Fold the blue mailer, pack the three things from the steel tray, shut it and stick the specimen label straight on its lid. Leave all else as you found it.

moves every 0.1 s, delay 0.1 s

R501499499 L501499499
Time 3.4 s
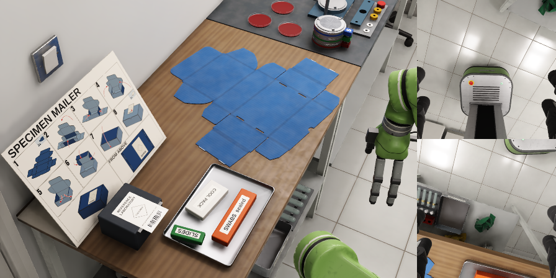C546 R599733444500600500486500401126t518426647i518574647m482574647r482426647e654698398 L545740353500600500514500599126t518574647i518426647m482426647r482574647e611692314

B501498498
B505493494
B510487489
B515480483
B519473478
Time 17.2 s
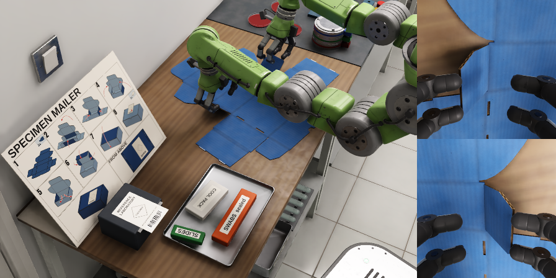C546 R552768593481596480565527571044t518470630i518530630m482530629r482470630e622707554 L511768547519596521565472571044t518530631i518470629m482470629r482530631e555708481

R488497484497500501500t500506499i500494499m500494499r500507498 L515496514t500493498i500506499m500506499r500492497
R487500484t500505499i500493499m500493499r500507498 L515500514502501498500i500506499m500507499r500493497
R487502483498500502500t500505498i500494499m500494499r500507497 L514502513t500496499i500505500m500506500r500494499
R488505485t500505498i500496500m500495500r500506498 L513504512501500498500t500496499i500504500m500504500r500495499
R490508486t500505499i500496500m500496500r500506499 L512508511t500495499i500504500m500504500r500494499
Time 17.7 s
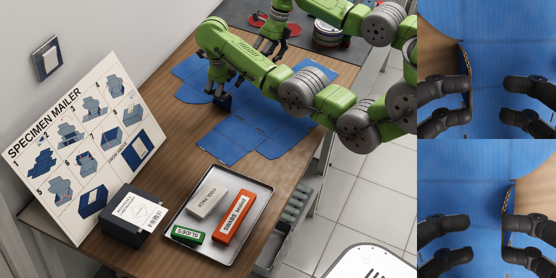C546 R546766586479595478564530570027t518478629i518521627m482522627r482479628e619706551 L517766554521595523564469570027t518522629i518479627m482479627r482520628e558707484

R493513490498500501500t500505499i500496500m500495500r500506499 L509513508502500499500t500494499i500505500m500505500r500493498
R496518493t500505499i500495500m500495500r500507499 L506517505502500499500t500494499i500505500m500505500r500493498
R497517495499500502500t500504500i500497501m500497501r500504500 L505517503t500498501i500501502m500501502r500498501
R498516496t500501501i500500502m500501502r500499502 L504515502501500499500t500499501
R500514497499500501500t500501501i500500502m500501502r500499502 L503513501502500499500t500499501i500500502m500500502r500500502
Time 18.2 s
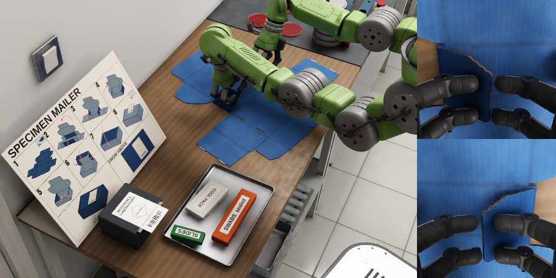C546 R542774582478594476564533570014t518486628i518515627m482515627r482487627e618709550 L521774558523594524564467570015t518515628i518484627m482484628r482513627e559710486

R501511498499500501500t500502501m500500501r500501501 L502511499t500498501i500501501m500501501
R502508499i500499501m500499501r500504499 L501508498t500497500i500502501m500502501r500496499
Rt500505498i500499501m500498501r500506498 L500506498t500495498r500494498
Ri500501502m500500502r500505498 Lt500496498i500499501m500499501r500495498
R503501501t500503498i500501501m500501501r500503499 L499500497t500497499r500497499
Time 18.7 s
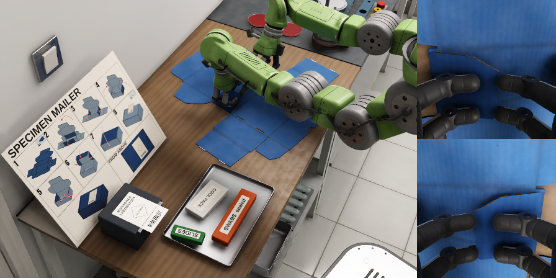C546 R541777581477594475563534569014t518484631i518514628m482514628r482484630e617712550 L522777559524594526563465569014t518516631i518486628m482486628r482516630e559712486

R504492501501500499500t500501500m500501500r500501500 L498491496t500499500i500499500m500499500r500499500
R505483503t500499500i500501500r500499500 L497482495499500501500t500501500r500501500
R508479505501500499500t500498500i500501499m500501499r500498500 L495479492498500502500t500502500i500499499m500499499r500502500
R510478509501500499500t500497500i500502499m500502499r500497500 L492479488t500505500i500497500m500497500r500504500
R514480512t500497500i500503500m500503500r500497500 L489479485t500505500i500496500m500497500r500504500
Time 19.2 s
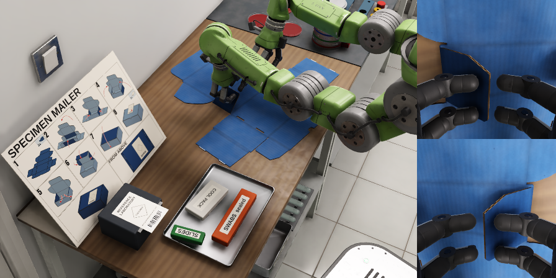C546 R543771583478595476564532570017t518482631i518515628m482515628r482483630e618711550 L520771557522595524564467570017t518517631i518484628m482484628r482517630e559711485

R517480514t500493500i500507501m500507501r500494500 L487480482t500507500i500493501m500493501r500507500
R520480512t500489500i500513502m500513502r500489500 L489480479t500510501i500488501m500488501r500511500
R526482506i500511502m500511502e504495504 L496482474t500508500i500490502m500489502e499512487
R536491493m500507502e522524490 L510491465e500512493
R545498482501500499500i500503501 L522499456499500500500i500497501m500497501e521525471
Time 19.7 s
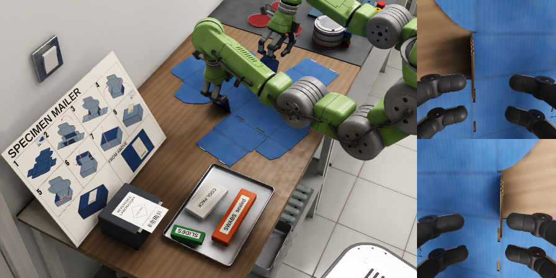C546 R554761589478595476564532570041t518471631i518528630m482528629r482472630e624708552 L515761546522595524564468570041t518529631i518472630m482472630r482528630e558712480

R550502476501500498500r500499501 L527502452499500502500
R549504475501500498500 L528505452498500501500
R545512475501500498500m500501500 L528512457497500500500
R541520475501499498500 L529519461
R539525474500499498500 L529524463498501501500
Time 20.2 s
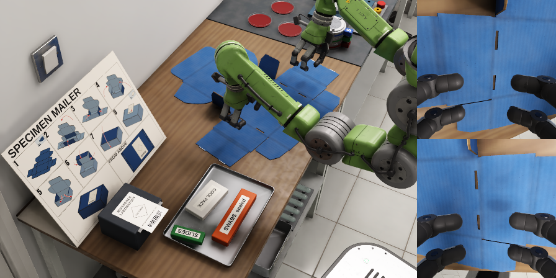C546 R579764577479596480565529571044t518470631i518529630m482530630r482470631e643722538 L529764522519596522564470571044t518530631i518470630m482470630r482530630e573724462

R538526473500500498500 L529526464498500501500
R536526474501500498500 L529526466498500501500
R531525477501500498500 L525525471
R518522486 L516523484
R505519494 L507519496
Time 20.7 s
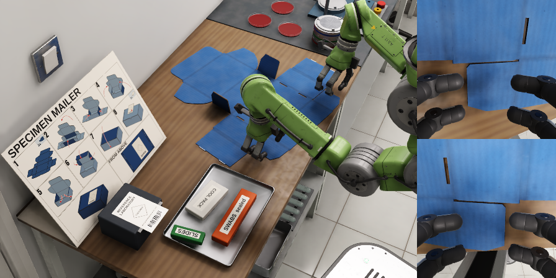C546 R597778564482596481565526571044t518470631i518529630m482530630r482470631e659732522 L543777505518596521565473571044t518530631i518470630m482470630r482530630e591733447

R496512497 L503511504
R494504495 L504504506499500500500
R495500494 L506500505
R497498493m500500501 L507498504
R497491494i500500501 L506492503501500499500
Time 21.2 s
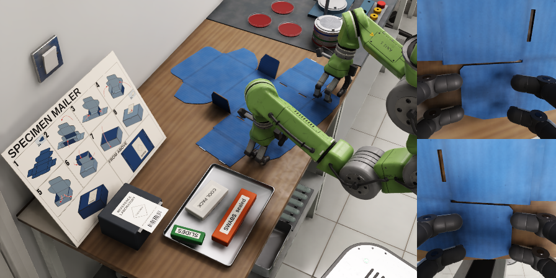C546 R596781562483597481565526571045t518470631i518531630m482531630r482470631e660734520 L545781507517597519565474571046t518530631i518469631m482468631r482530630e593735446

R497485495499499501500i500498500 L505485503
R496481494498499502500i500496499m500495499 L505481504502500498500m500505500
R495482493i500494499m500494499 L507481506i500506499m500506499
R493483491498500501500i500492499m500492499 L509483507i500507499m500508499
R493485490498500501500i500492498m500491498 L509486508501501498500i500508498m500509498
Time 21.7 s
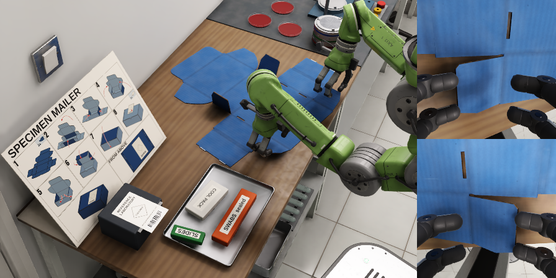C546 R594773560481596480565527571049t518470631i518535632m482535632r482470631e660731520 L547773508518596521565472571049t518530631i518465632m482465632r482530630e592733447

R495493492498500501500i500491498m500490498 L507493506i500509498m500509498
R497500494i500491498m500491498 Li500509499m500509499
L504502502501500499500
Rm500494500 Lm500506500
Ri500496501m500495501
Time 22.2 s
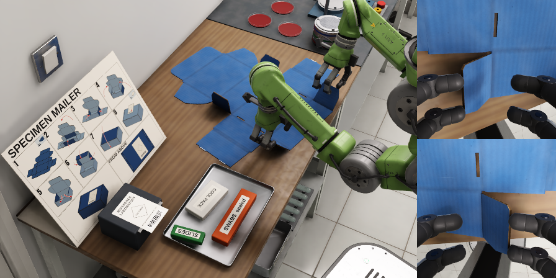C546 R593769559481596480565528571042t518470631i518528629m482528628r482470631e659729521 L548769510519596521565472571043t518530631i518471629m482471629r482530630e592731448

Rm500496502 Lm500504501
Ri500498502m500497503
Rm500498503 Li500502502m500503502
R498503495i500499503m500499503 L504503503m500502502
R494499491498500501500i500500503m500499503 L508499507501500498500i500501503m500501503
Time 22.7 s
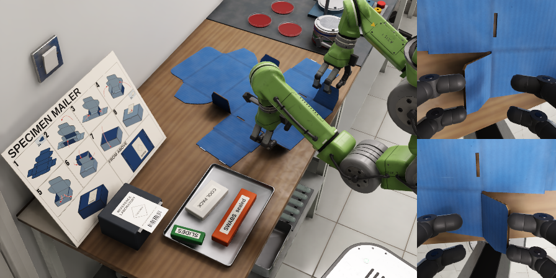C546 R593769559481596480565528571042t518470631i518528629m482528629r482470631e659729521 L548769510519596521565472571042t518530631i518472629m482472629r482530630e592731448

R491496487497500502500t500503500i500498502m500498502r500503500 L512495511502500497500t500497500i500502502m500503502r500497501
R488496485t500503499i500496500m500496500r500504499 L514495513t500497499i500503500m500503500r500497499
R488498484497500502500t500505498i500493498m500493498r500507497 L514497513502500497500t500494498i500506499m500506499r500493498
R488500484497500502500t500508497i500489497m500489497r500512495 L514499514t500492497i500510497m500510497r500489496
R488501484t500509497i500490497m500490497r500512495 L514501514502500498500t500491497i500510497m500510497r500488496
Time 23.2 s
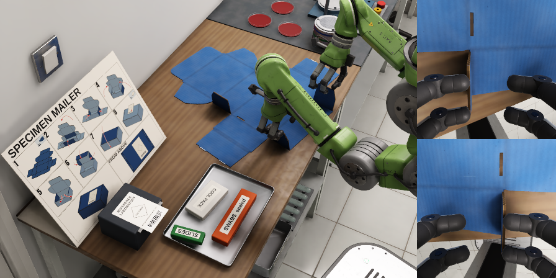C546 R587766553479595478564531570031t518475629i518522628m482522627r482476629e658729521 L553766516521595523564469570031t518525629i518478628m482478628r482525629e592730449

R488503486498500502500t500512496i500486494m500486494r500516493 L514503513502500498500t500489496i500515494m500515494r500484493
R490506487498500502500i500489496m500489496r500512496 L512505510502500498500t500491498i500512496m500512496r500488496
R493511490498500502500t500508498i500490497m500490497r500510497 L509511507502500499500t500491498i500511497m500511497r500489497
R496516493t500505501i500495502m500495502r500504502 L506516505502500499500t500494500i500505501m500505501r500495501
R497518496499500501500t500495506i500511509m500510508r500491508 L505518503502500498500t500505505i500488508m500489508r500509507
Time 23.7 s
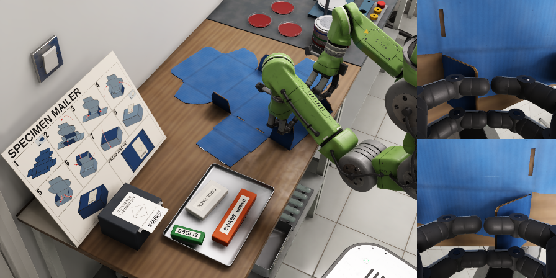C546 R582770546477594474563535569000t518490625i518505622m482506622r482493623e657732520 L559770522524594526563465569000t518510625i518495622m482494623r482507623e592733450

R498517497499500502500m500511507 L503517503t500507505i500488508m500488508r500509507
R499515498499500502500m500509505r500492505 L502516501501500499500m500491505r500508505
R500512499r500495503 L502512500r500504503
R501507499499500501500i500503501 L501507499501500500500r500502501
R501503500t500501499
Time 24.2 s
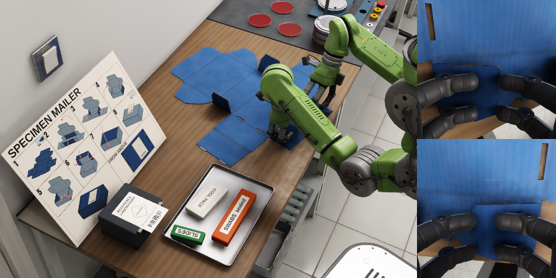C546 R581777545475593473562537569018t518482632i518516630m482516630r482481632e658736519 L561777523526593527562462568018t518518631i518484631m482484630r482518632e593737449

Rr500501499
R501498500t500499498i500504500m500504500r500499498 L500498499t500501498i500496500m500497500r500502499
R502489501501501499500t500493499i500511500m500511500r500493498 L499489498499500501500t500507500i500491500m500491500r500509499
R503480502502500498500t500486498i500517500m500518500r500487499 L498480496t500514499i500486500m500487500r500513499
R506477506502500498500t500490500i500512500m500514500r500490500 L495478493498500502500t500510500m500488500r500509500
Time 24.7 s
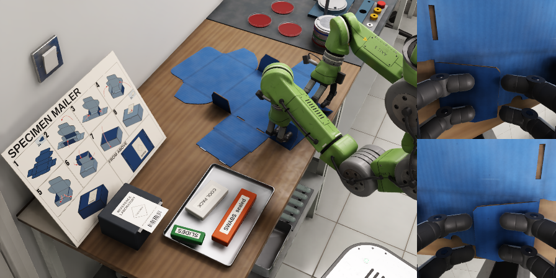C546 R581775546475593473563537569030t518477631i518523630m482522630r482477630e658735519 L560774523525593527563463569029t518523631i518478630m482478630r482524631e593737449

R511479510502500498500i500505500m500510500r500495500 L491479489t500504500i500494500r500504500
R514479514t500500501i500499500m500502500 L487479485498500501500
R516479517501500499500m500498500 L483479482m500499500
R516482525501500499500m500496500 L476482482499500501500m500501500
R515487533501500498500 L468487483499500501500
